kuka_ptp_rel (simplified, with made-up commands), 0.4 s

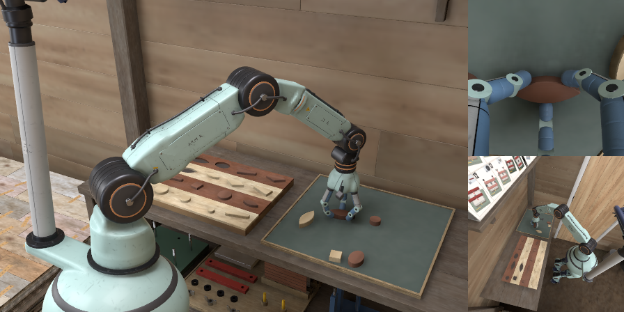R joints 31 53 70 5 51 -107, 520 -327 29, 0 1 -100, 30 95 1, 41, tips 0 -28 147, 25 14 146, -25 14 147. Torso joints 286. Base. Camera -700 -723 904, 75 47 -48, 52 -86 -3

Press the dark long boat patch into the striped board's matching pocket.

PTP_REL {A1 -0.11, A2 -1.79, A3 0.57, A4 -0.10, A5 1.20, A6 0.26}
GRIP(23.4)
SET_thumb({thumb_x 0.0, thumb_y 1.5, thumb_z -0.7})
SET_index({index_x -1.9, index_y -1.0, index_z -0.7})
SET_middle({middle_x 1.9, middle_y -1.0, middle_z -0.7})
